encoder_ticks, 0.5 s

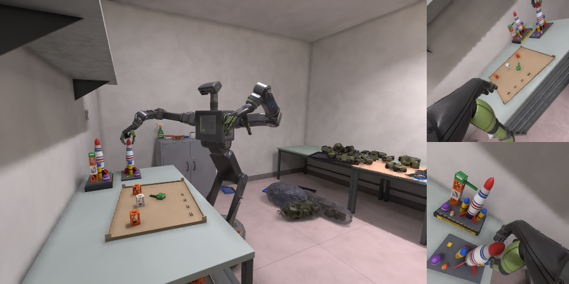R joints 109 63 -108 100 63 -75 74, 541 -381 242, 0 0 -100, 84 -54 0, 36, tips 15 22 124, 23 72 125, 6 73 125, -10 40 63, -22 40 56. L joints 105 80 -76 73 111 -90 -41, 441 501 365, 1 -1 -100, -76 65 -1, 96, tips 15 12 123, 21 -106 124, 4 -106 125, -13 -107 122, -28 -104 102. Torso joints 442. Base. Camera 1213 1002 459, -75 -64 -15, -65 76 0
3285,2764,825,3188,2763,1191,2889,36,15,22,124,23,72,125,6,73,125,-10,40,63,-22,40,56,3240,2954,1180,2882,3312,1021,1583,96,15,12,123,21,-106,124,4,-106,125,-13,-107,122,-28,-104,102,442,0,0,2048

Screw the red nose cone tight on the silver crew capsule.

3246,2845,872,3080,3110,1434,2084,36,14,21,124,23,72,125,6,72,125,-10,40,66,-22,40,59,3238,2954,1179,2883,3312,1023,1582,96,15,12,123,21,-106,124,4,-106,125,-13,-107,122,-28,-104,102,444,0,0,2048
